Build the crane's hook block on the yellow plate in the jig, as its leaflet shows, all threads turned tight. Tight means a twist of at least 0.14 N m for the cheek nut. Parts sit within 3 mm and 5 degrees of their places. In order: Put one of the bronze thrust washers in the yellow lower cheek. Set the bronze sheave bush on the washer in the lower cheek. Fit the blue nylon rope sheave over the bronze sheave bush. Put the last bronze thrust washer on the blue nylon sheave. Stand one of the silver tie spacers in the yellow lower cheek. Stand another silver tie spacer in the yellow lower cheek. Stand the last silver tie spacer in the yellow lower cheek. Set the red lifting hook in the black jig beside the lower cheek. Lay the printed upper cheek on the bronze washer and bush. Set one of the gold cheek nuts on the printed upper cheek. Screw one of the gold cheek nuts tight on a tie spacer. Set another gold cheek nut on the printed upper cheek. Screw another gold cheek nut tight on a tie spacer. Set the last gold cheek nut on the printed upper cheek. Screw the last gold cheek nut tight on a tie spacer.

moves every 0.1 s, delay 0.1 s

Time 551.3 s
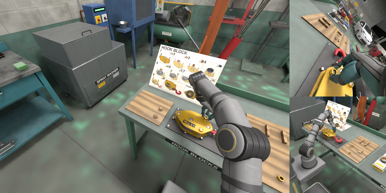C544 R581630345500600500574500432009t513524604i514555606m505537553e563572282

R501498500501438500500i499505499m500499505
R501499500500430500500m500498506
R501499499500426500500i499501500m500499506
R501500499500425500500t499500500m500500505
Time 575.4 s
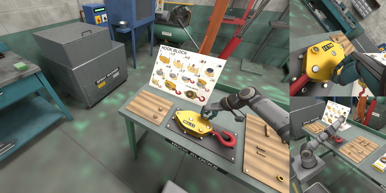C544 R581632346501600499422501563006t512525604i513551605m505536559e596571255

R500500499500574500500m500500497
R500501499500571500500
R500501498500567499500
R501500498501562500500t506516495m500500497
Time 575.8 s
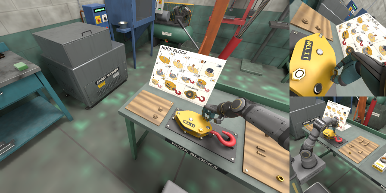C544 R581632346500600498491502600006t509525604i514551605m506537556e575555250

R501500498501558500500
R500500499501555500500
R500500499501558499500t508516495m500501499
R500500500501563498500
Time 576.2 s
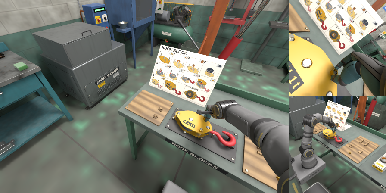C544 R581632346498600499552502586006t510526604i514552605m506537554e560551252

R500500500500569498500
R499499501500573498500
R499499501500575498500
R499499501499575498500e500533554
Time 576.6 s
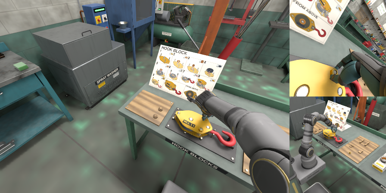C544 R582632346498600500597502524006t512526604i514552605m506537553e558556264

R499500501499575498500
R499500501499574499500
R498499501499567499500
R499499500499557500500
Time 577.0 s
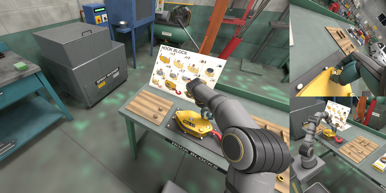C544 R581632346499600501584501445006t512526604i514552605m506538553e558569281

R499499500499539500500
hold
hold
R500499500500503500500
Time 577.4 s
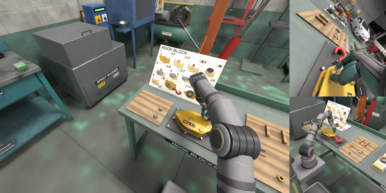C544 R581632345500600500561500421006t514526604i514552605m506538553e559577287

hold
hold
hold
R501498501500499500500t502510497i501489496
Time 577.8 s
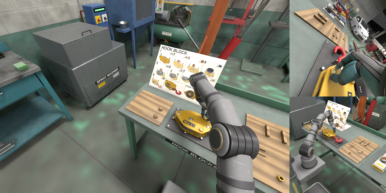C544 R581632345500600500560500420006t515526604i514552605m506538553e559577287

R501497501500497500500t500502499i500497499
R501497501500492500500t500499500i500501500
R501496501500486500500t500498500i500501500
R501496500500475500500t500498500i500501500
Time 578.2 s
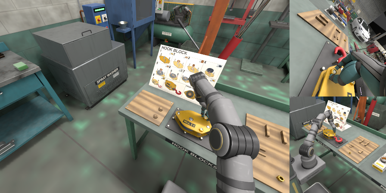C544 R581631346500600500565500424009t515524604i513554606m506538553e558576286

R501497500500464500500t500497500i500501500
R501497500501450500500t500495500i501505499m500500502
R501498500501438500500t499497500i500505499m500499504e501458454
R501499499501429500500m500500505
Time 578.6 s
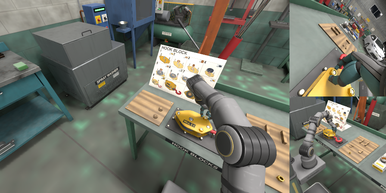C544 R581631346500600500593501464015t514520604i513558605m506537555e557565277

R501499499500426500500i499501500m500500505
R500500499500425500500t499499500m500500505
R499500499500426500500
R500500499501431500500
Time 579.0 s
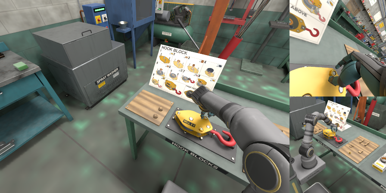C544 R581630346499600499589501546016t513520604i513560605m506537561e558554259

R500500499501438500500
R500500500501443500500
R501499501501447500500
R502499501501449500500
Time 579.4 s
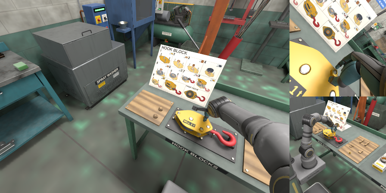C544 R581631346500600499541501591016t513519604i513560605m506537562e561551251

R503499502501447501500
R502500502501440501500e563519497
R502500502502436502500
R502499502502440503500
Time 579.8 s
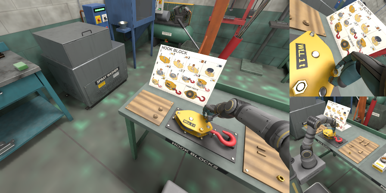C544 R581632346502600498478502598016t513519604i513560605m506537562e577555250

R502499501502452503500
R501500500501470502500
R501501500501485501500
hold
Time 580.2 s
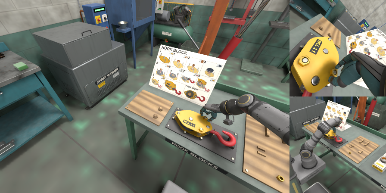C544 R581632346500600500440500580016t513519604i513560605m506537562e590564252

R500500500
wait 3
Rt499503500i500497500
Rt499504500i500496500
Rt500504500i500496500
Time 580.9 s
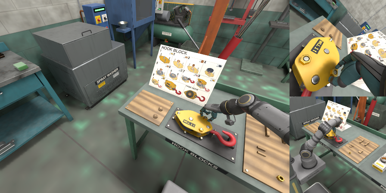C544 R581632346500600500439500579014t513521604i513558605m506537562e590564252

Rt500504500i500496500
Rt500503500i500496500
Rt500503500i500496500
Rt500498500i501495500
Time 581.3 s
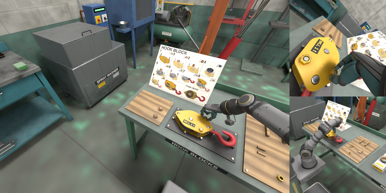C544 R581632346500600500439500579009t513524604i513554605m506537562e590564252

Rt501508498i502492498
Rt502521492i503480491m500500498
Rt504533485i506470484m500500497
Rt504533484i506470483
Rt504533484i507470483m500500497
hold
Rm500500497
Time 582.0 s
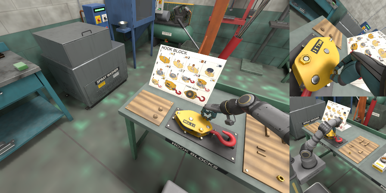C544 R581632346500600500439500579005t513526604i513551605m506537558e590564252

R501499500500505500500
R501499500500518500500
R501499499500532500500m500500498
R501500499499541500500
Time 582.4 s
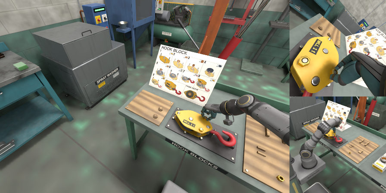C544 R581632346500600500452500588005t513526604i513551605m506537556e586561251

R501500499499545500500
R501500500499546500500m500501498
R501500499500547499500
R501500499500547499500
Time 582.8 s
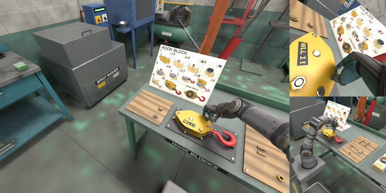C544 R581632346500600499501501600005t512527604i513551605m506538553e570553250

R500500499500546500500
R500500499500546500500
R501499499500546500500
R501499499500547499500
